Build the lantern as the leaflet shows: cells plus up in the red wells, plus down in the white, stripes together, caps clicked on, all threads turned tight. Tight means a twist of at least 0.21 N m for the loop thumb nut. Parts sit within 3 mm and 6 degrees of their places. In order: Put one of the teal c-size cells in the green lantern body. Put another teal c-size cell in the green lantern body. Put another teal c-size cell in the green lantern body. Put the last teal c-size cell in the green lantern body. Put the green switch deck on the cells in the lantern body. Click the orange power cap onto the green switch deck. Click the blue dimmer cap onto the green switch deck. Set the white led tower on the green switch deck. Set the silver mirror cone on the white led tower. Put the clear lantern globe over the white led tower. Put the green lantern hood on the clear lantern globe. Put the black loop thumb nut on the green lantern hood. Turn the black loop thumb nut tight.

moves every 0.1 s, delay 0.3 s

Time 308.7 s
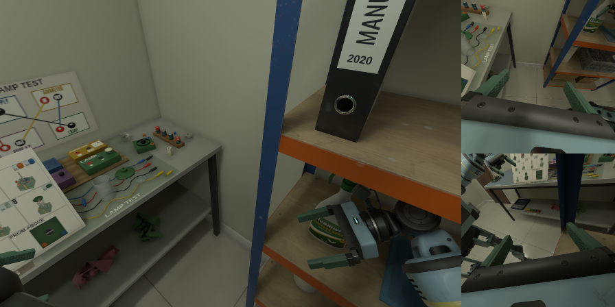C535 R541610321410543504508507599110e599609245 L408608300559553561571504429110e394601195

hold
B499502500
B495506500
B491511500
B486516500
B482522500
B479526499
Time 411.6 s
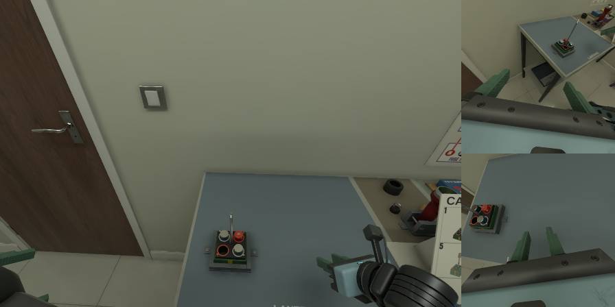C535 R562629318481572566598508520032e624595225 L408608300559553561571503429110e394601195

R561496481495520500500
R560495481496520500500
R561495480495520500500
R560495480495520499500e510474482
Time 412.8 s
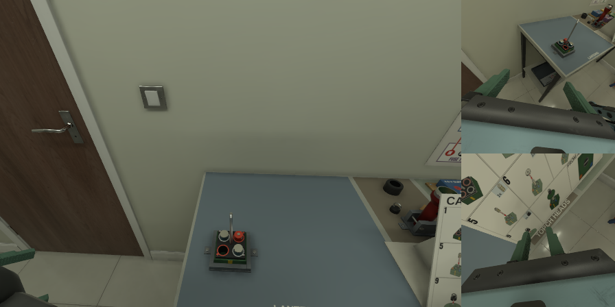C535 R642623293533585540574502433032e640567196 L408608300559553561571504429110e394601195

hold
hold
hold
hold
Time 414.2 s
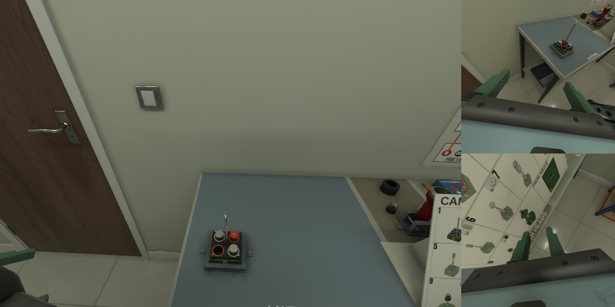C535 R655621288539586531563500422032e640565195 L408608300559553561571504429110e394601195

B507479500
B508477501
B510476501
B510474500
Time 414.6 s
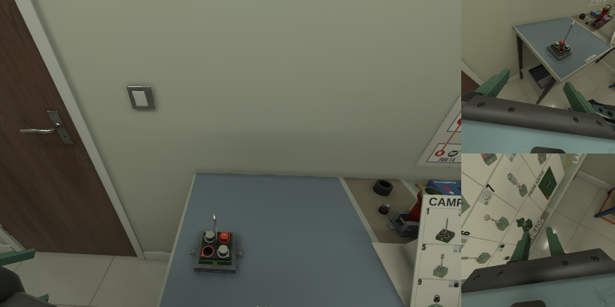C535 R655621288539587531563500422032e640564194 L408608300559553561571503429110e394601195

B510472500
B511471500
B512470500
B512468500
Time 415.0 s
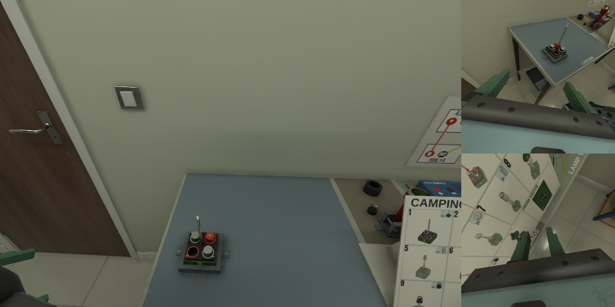C535 R655621288539587531563500422032e640564194 L408608300559553561571503429110e394601195

B513467500
B513466500
B514464501
B514463501
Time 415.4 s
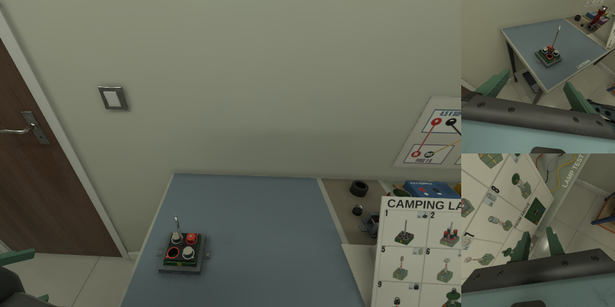C535 R655621288539587531563500422032e640564194 L408608300559553561571503429110e394601195

B514463500
B514462500
B515461500
B515461500
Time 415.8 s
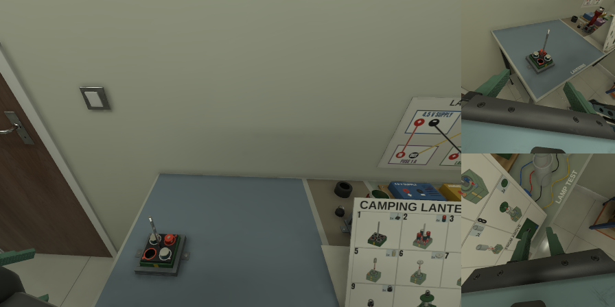C535 R655621288539587531563500422032e640564194 L408608300559553561571504429110e394601195

B515461500
B515460501
B515460501
B515460500
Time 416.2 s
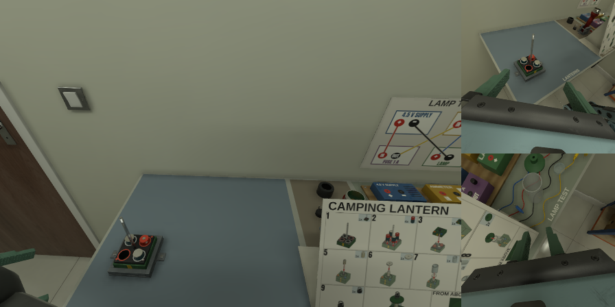C535 R655621288539587531563500422032e640564194 L408608300559553561571504429110e394601195

B515460500
B515460500
B515461501
B515461501
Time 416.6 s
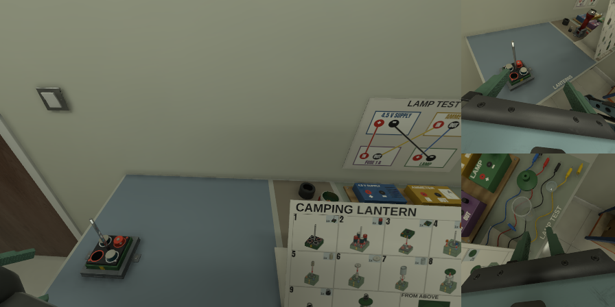C535 R655621288539587531563500422032e640564194 L408608300559553561571504429110e394601195

B515462500
B515463500
B514463500
B513464500
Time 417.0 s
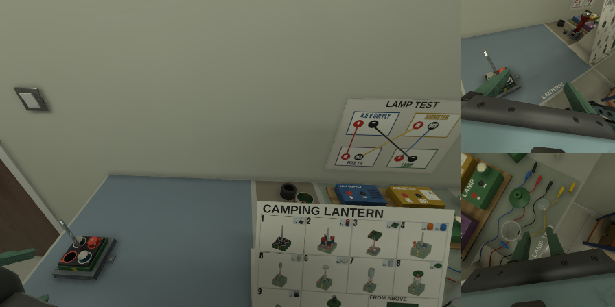C535 R655621288539587531563500422032e640564194 L408608300559553561571504429110e394601195

B513465500
B513466501
B513467501
B512469500
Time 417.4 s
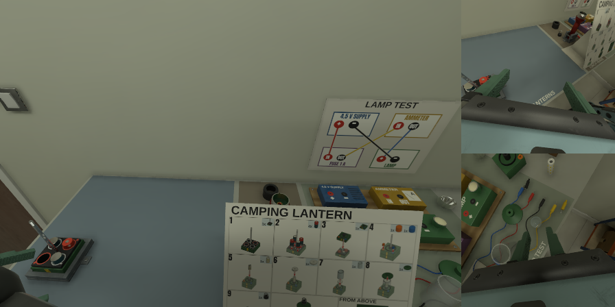C535 R655622288539587531563500422032e640564194 L408608300559553561571504429110e394601195

B511470500
B511471500
B511473500
B510475500
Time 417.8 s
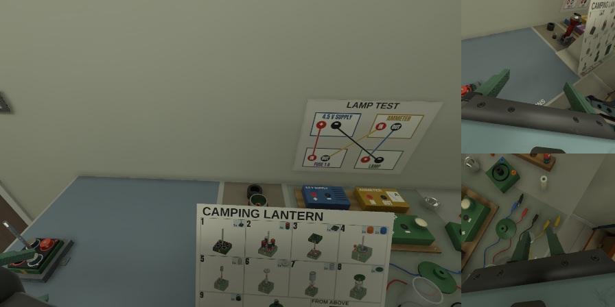C535 R654622288539587531563500422032e640564194 L408608300559553561571504429110e394601195

B509477500
B508478500
B507480500
B507482500
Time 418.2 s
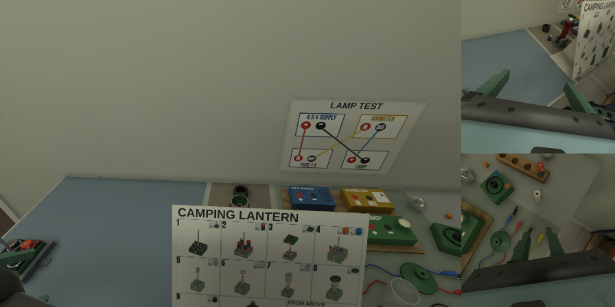C535 R654622288539587531563500422032e640564194 L408608300559553561571504429110e394601195

B506484500
B505486501
B504488501
B504490500
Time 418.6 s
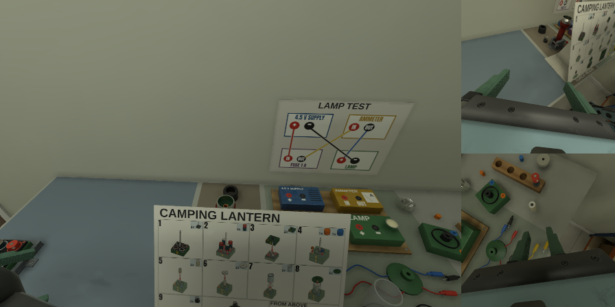C535 R654622288539587531563500422032e640564195 L408608300559553561571504429110e394601195

B503493500
B502495500
B501497500
hold
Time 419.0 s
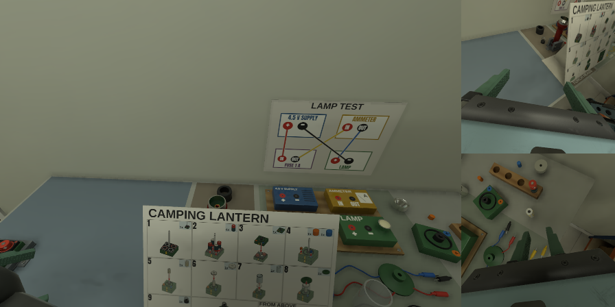C535 R655622288539587531563500422032e640564195 L408608300559553561571504429110e394601195

hold
hold
R510504508500500500512
R522508517499500501500
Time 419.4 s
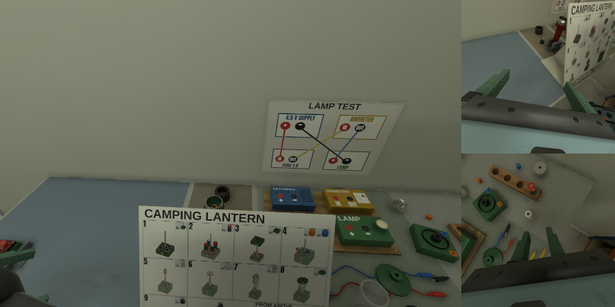C535 R655622288539587531563500422032e640564194 L408608300559553561571504429110e394601195

R533513526499499502500
R541515532499499502500
R543516533499499502500
R540515532499499501500
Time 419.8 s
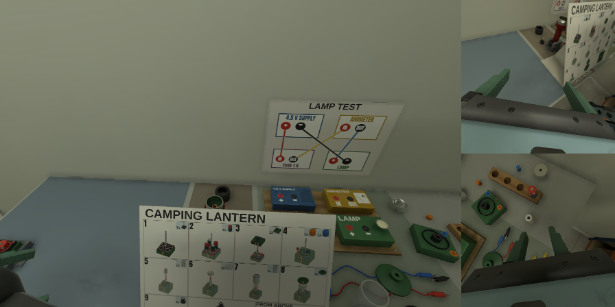C535 R659623292539587531563500422044e640568198 L408608301559553561571504429110e394601195

R531512525499499500500
R521508516499500500500
R511503507
hold
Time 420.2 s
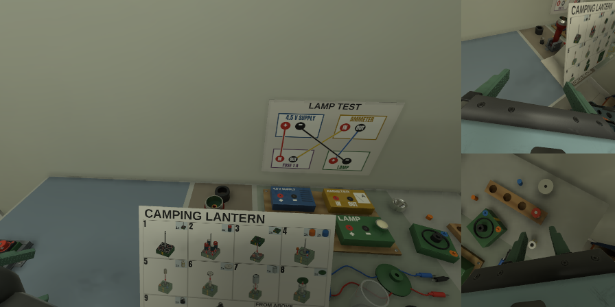C535 R677630306535589530564500423044e636577215 L408608300559553561571504429110e394601195

hold
hold
R504509503
R507517506
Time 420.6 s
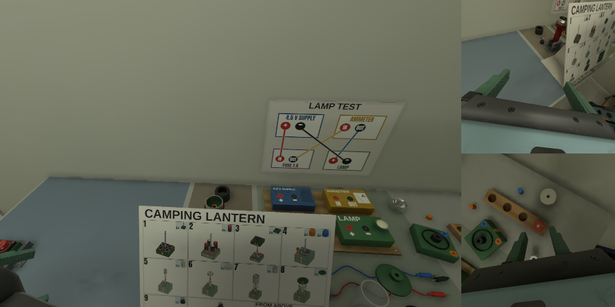C535 R683632310535589529564500423044e634579223 L408608300559553561571504429110e394601195

R509522508
R510522508501499500500
R507519506
R504513503500500500500
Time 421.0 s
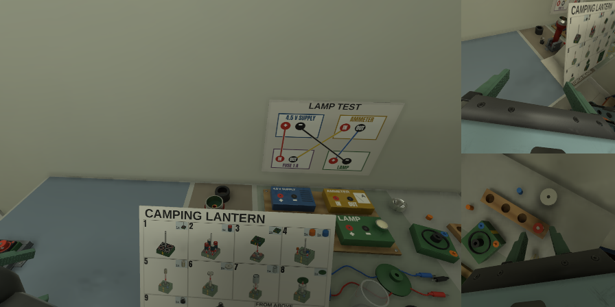C535 R684636312535589529564500423044e633580226 L408608300559553561571504429110e394601195

R502507502
hold
hold
R500500499500500500471
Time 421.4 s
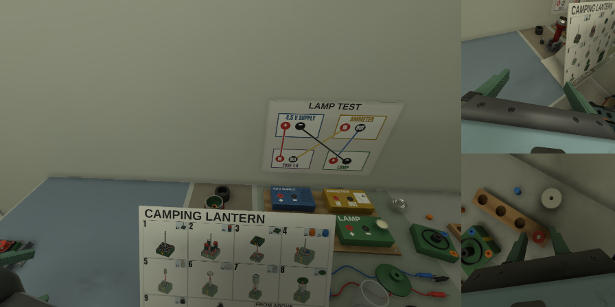C535 R687644314534589530565500424044e629582232 L408608300559553561571504429110e394601195

hold
hold
hold
hold
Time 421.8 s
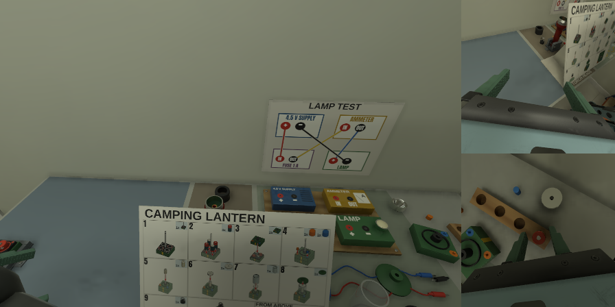C535 R687644314534589529565500424039e629582233 L408608300559553561571504429110e394601195

hold
R500489500
R499478500
R494474499
R485478497500499500500
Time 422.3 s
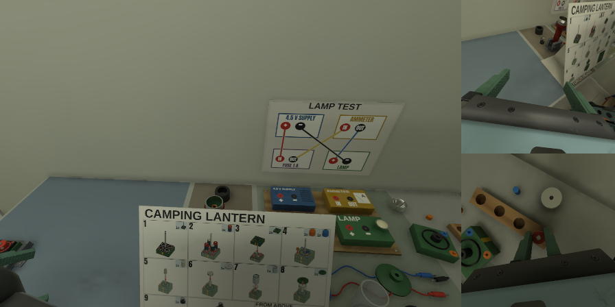C535 R687644314534589529565500424025e629582233 L408608300559553561571504429110e394601195

R471481494500498500500
R459484491500498500500
R450485489500497500500
R445485488500497501500
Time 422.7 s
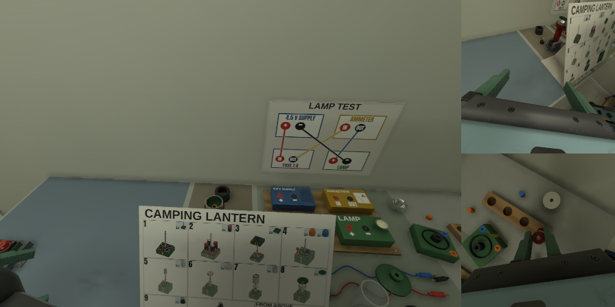C535 R684635314535589530565500424025e632579228 L408608300559553561571504429110e394601195

R443484488500497501500
R443484488500496501500
R443484488499496501500
R443484488499497501500
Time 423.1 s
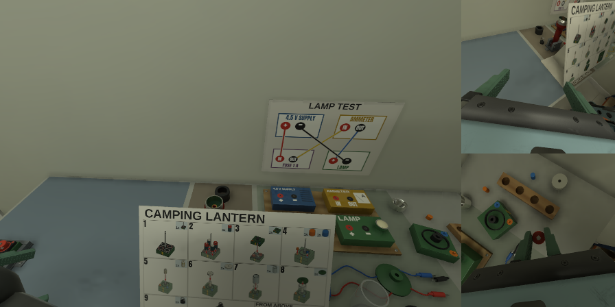C535 R664627309534589532568500427025e636578215 L408608300559553561571504429110e394601195

R443484488500497500500
R443484488500496500500
R444484488499496501500
R447484489499497501500e497504514
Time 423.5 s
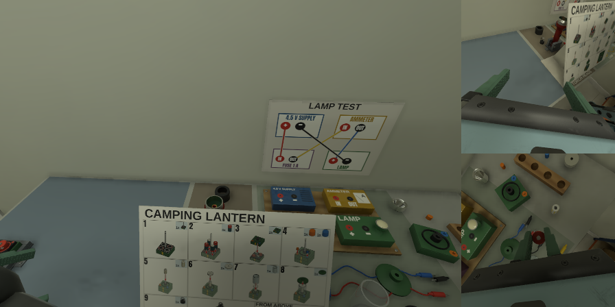C535 R639620303532589533572500430025e637576209 L408608300559553561571504429110e394601195

R457488492500498501500
R470492495500498500500
R483496497
hold
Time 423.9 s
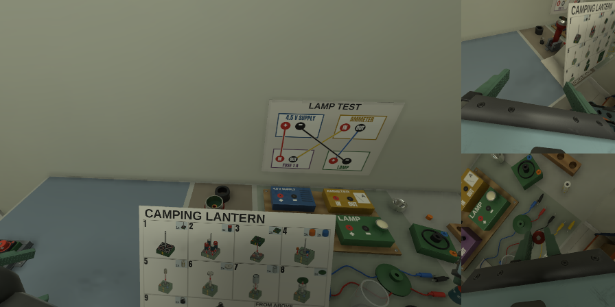C535 R615613297530589534575500434025e636578213 L408608301559553561571504429110e394601195

hold
hold
hold
R499500500 B499502500
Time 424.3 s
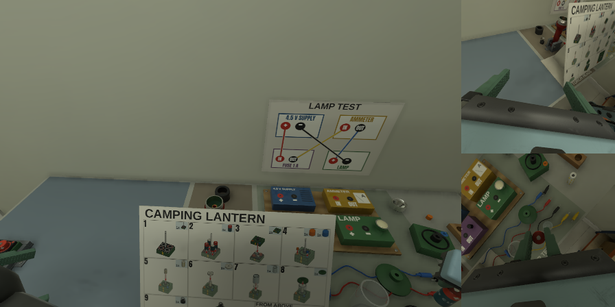C535 R606611296530589535576500436025e635579216 L408608301559553561571503429110e394601195

B498504500
B497506500
R499499500 B497507500
B496509500
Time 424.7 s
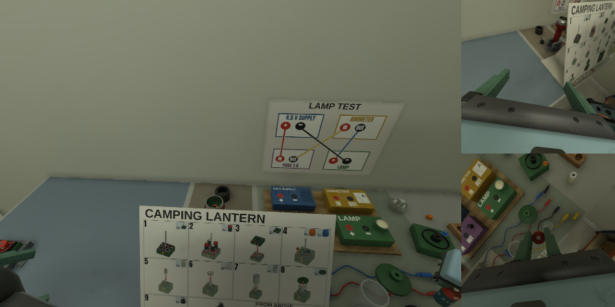C535 R606611296529589535576500436025e635579216 L408608301559553561571504429110e394601195

B495511500
B494513500
B493514500
B493515500
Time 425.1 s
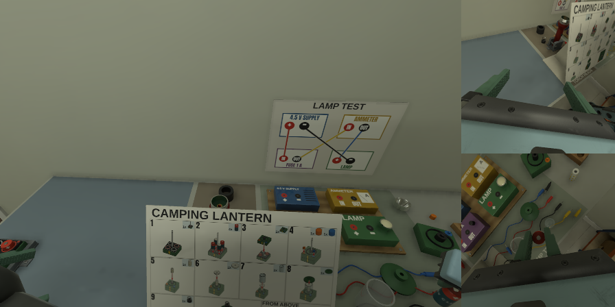C535 R606611296529589535576500436025e636579216 L408608301559553561571504429110e394601195

B492517500
B491519500
B490521500
B490522500
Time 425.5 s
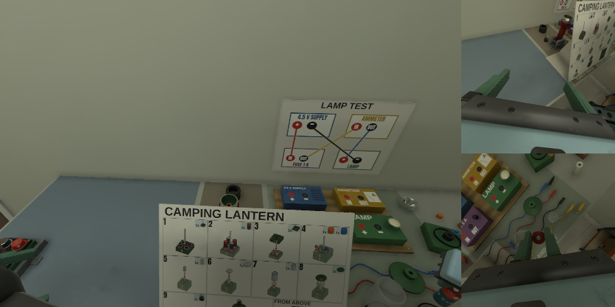C535 R606611296529589535576500436025e636579216 L408608301559553561571504429110e395601195

B489523500
B488525500
B488526500
B487528500
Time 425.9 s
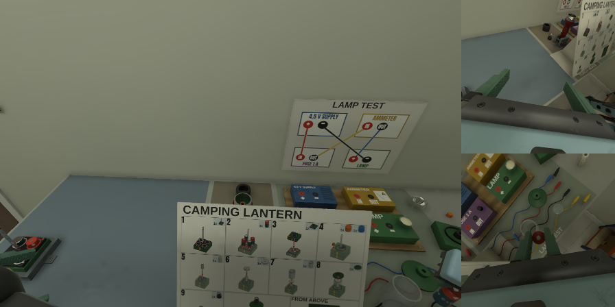C535 R606611296530589535576500436025e637579217 L408608301559553561571504429110e395601195

B487529500
B486530500
B485531500
B485532500
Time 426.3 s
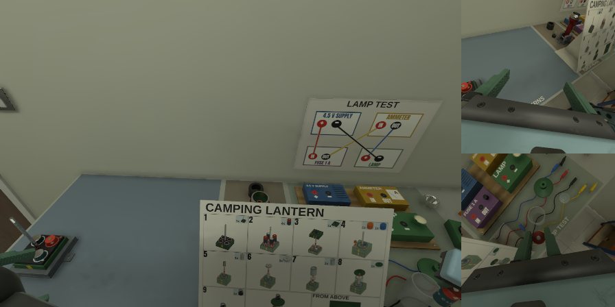C535 R606611296529589535576500436025e637579216 L408608301559553561571504429110e396601195

B485533500
B484534500
B483535499
B483536499
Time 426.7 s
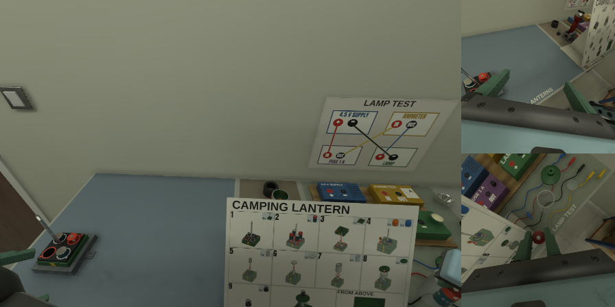C535 R606611296529589535576500436025e637579217 L408608301559553561571504429110e396601195

B483537500
B483538500
B482539500
B482539500
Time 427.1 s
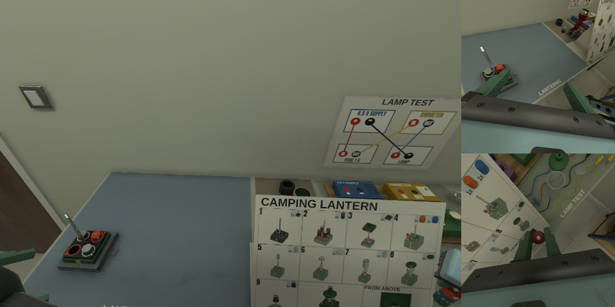C535 R606611296529589535576500436025e637579217 L408608301559553561571504429110e396601195

B481539500
B481539500
B481540500
B482540500
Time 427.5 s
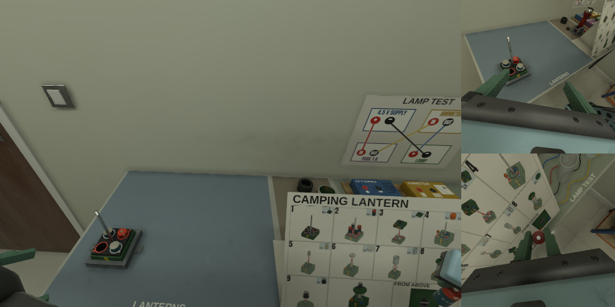C535 R606611296530589535576500436025e638579217 L408608301559553561571504429110e396601195

B482540500
B481540500
B481541500
B481541500
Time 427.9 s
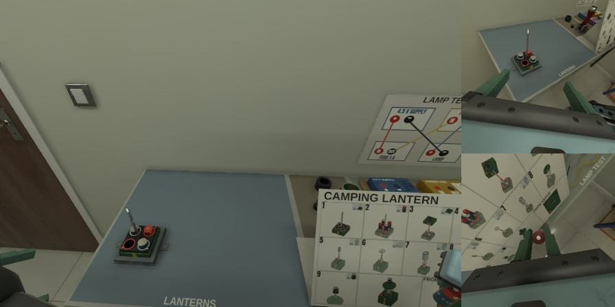C535 R606611296530589535576500436025e638579217 L408608301559553561571504429110e396601195

B481540500
B481540500
B481540500
B482539500
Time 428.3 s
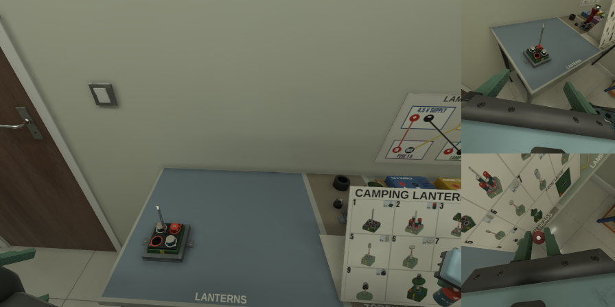C535 R606611296530589535576500436025e638579217 L408608301559553561571504429110e397601195

B482539500
B482539500
B482538500
B482537500
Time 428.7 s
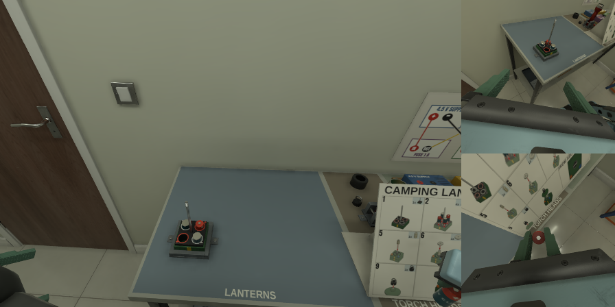C535 R606611296530589535576500436025e638579217 L408608301559553561571504429110e396601195

B483536499
B484535499
B484535500
B484534500
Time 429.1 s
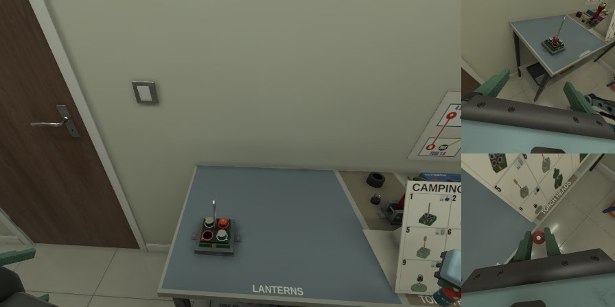C535 R606611296530589535576500436025e637579217 L408608301559553561571504429110e396601195

B484533500
B485532500
B486531500
B486530500
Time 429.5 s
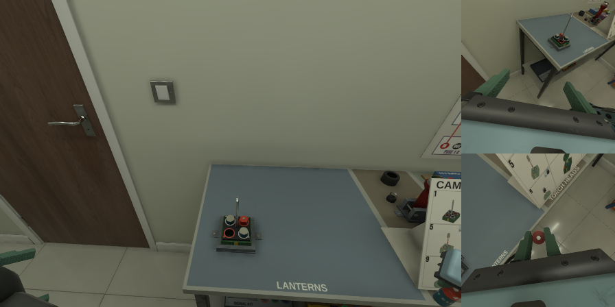C535 R606611296530589535576500436025e637579217 L408608301559553561571503429110e396601195

B487528500
B487527500
B488525500
B489524500
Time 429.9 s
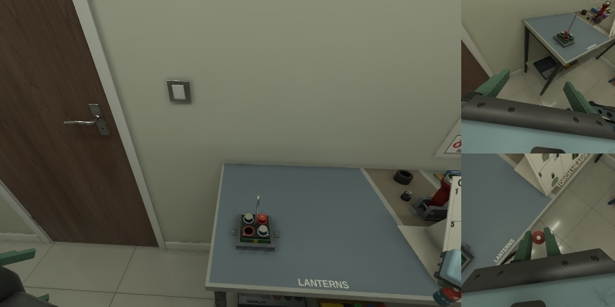C535 R606611296530589535576500436025e637579216 L408608301559553561571503429110e396601195

B489523500
B490522500
B491520500
B492518500
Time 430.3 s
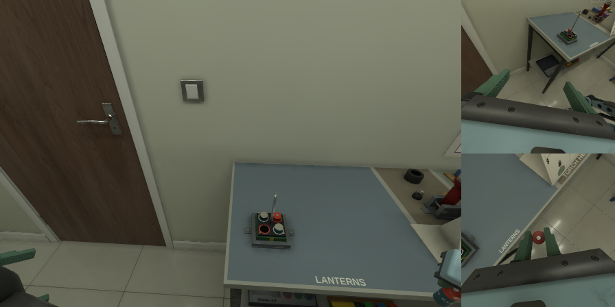C535 R606611296530589535576500436025e637579216 L408608301559553561571504429110e395601195

B492516500
B493515500
B494513500
B494512500
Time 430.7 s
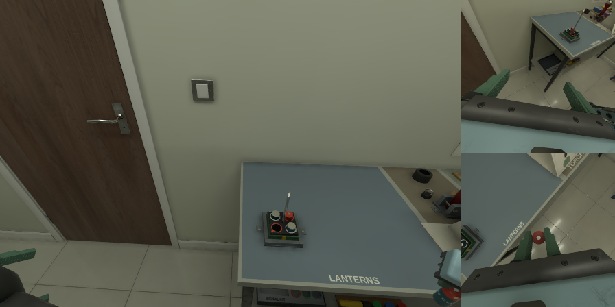C535 R606611296530589535576500436025e636579216 L408608301559553561571503429110e395601195

B495510500
B496508500
B497506500
B498505500
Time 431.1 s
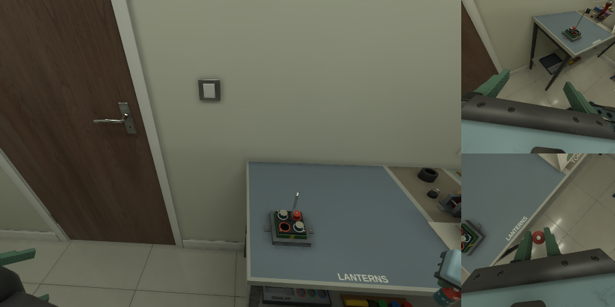C535 R606611296530589535576500436025e636579216 L408608301559553561571503429110e395601195

B499503500
hold
hold
hold
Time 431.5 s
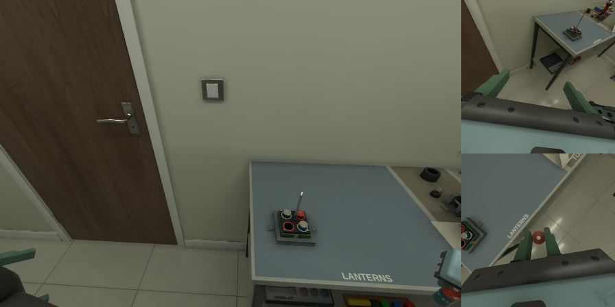C535 R606611296529589535576500436025e635579216 L408608301559553561571504429110e394601195

hold
hold
R490502508500499500500
R479505516500498500500
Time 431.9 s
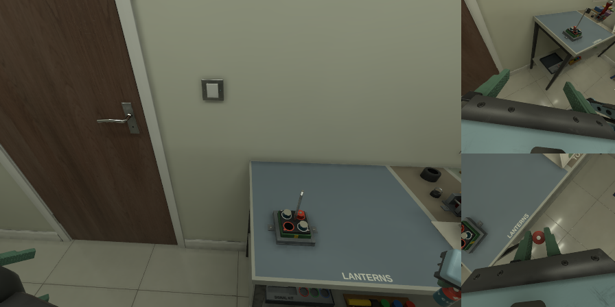C535 R606611296529589535576500436025e635579216 L408608301559553561571504429110e394601195

R467508525500498500500e484513537
R459510531500497500500e483503546
R455510534500496500500e482496550
R455510535500496500500e478496548
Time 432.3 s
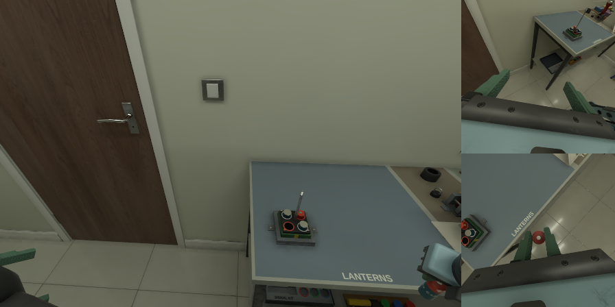C535 R600612301529589535578500437025e633582222 L408608301559553561571504429110e394601195

R455510535500496500500e475493547
R455510535501496500500e471495543
R454511534501496501500e466502539
R454510534500496501500
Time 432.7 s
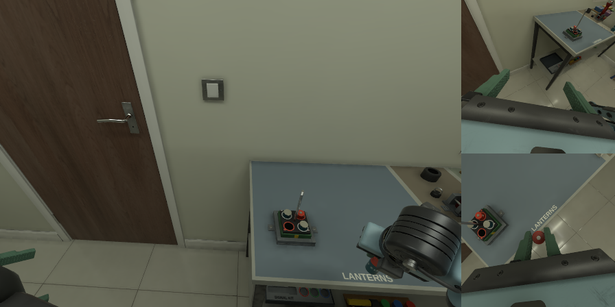C535 R580617316527589537581499441025e624583243 L408608301559553561571504429110e394601195

R454510535500497500500
R455510535501497500500
R456510533501496500500
R460509530500496501500
